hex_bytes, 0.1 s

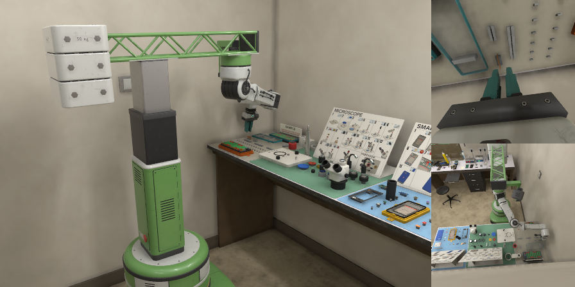R 198 604 2406, -11 98 16, -84 -1 -54, 16. Base. Camera 671, -1 28 96, 100 3 0

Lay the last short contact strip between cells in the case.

7F57EA814800800800D46800800800
